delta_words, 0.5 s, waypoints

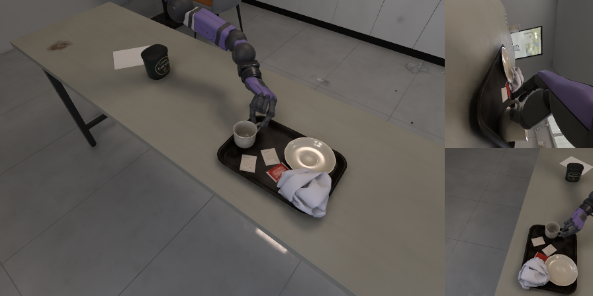R 108 595 595, -23 70 -67, 71 -35 -61, 23, tips 15 29 122, 24 67 123, 7 67 123, -9 31 78, -18 32 71. Base. Camera 1449, -1 77 64, 100 1 0

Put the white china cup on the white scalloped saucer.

R down 1 near 1 tipaway 0 close 11t500504501i500492499m500494500r500500500l500501501 B500500500
